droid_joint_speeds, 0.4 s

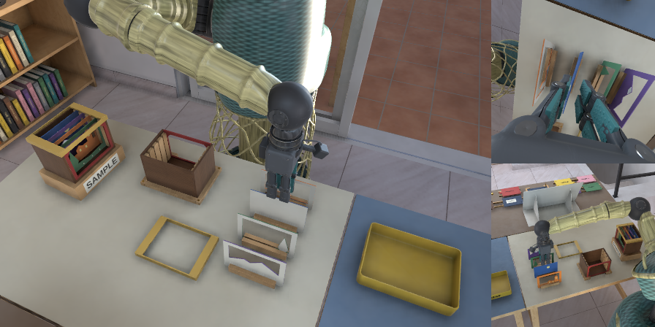R joints 119 3 75 90 119 78 -7, 641 247 140, 0 0 -100, 100 -4 0, 20. Torso joints 521. Camera 1184 362 804, -64 -23 -73, -34 94 0

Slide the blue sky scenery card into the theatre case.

[-0.03, 0.01, -0.03, 0.04, -0.04, -0.05, 0.02, 0.82, 0.000]
